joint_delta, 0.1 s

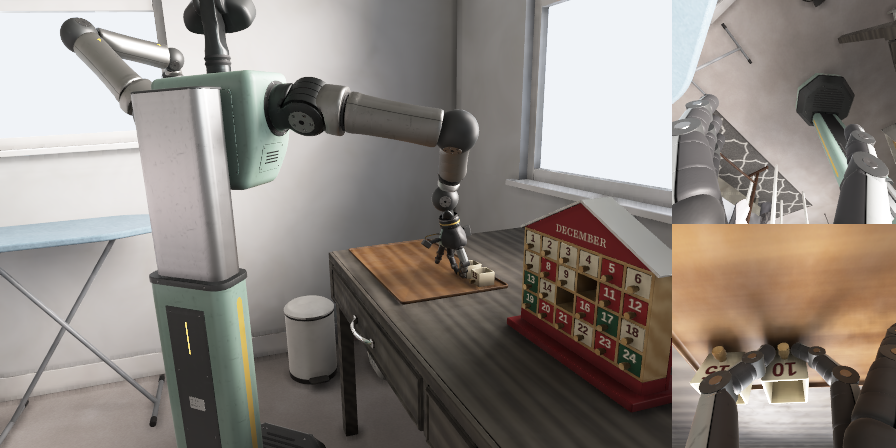R joints 39 77 -67 96 -60 -24 64, 419 -536 804, 11 -17 -98, 79 61 -2, 16, tips 0 -19 145, 23 101 130, 0 15 147, -23 102 129. L joints 8 132 0 125 -70 39 -141, 360 430 1197, 0 0 -100, 0 -100 0, 126, tips 0 76 145, 23 -74 147, 0 -74 147, -23 -74 147. Torso joints 795. Base. Camera -940 -756 1303, 88 41 -24, 40 -91 -5

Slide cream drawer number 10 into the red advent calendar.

R497498499496506500497484t500505500i500502498m500494500r500500500 L500500501501500500501500 B500500500
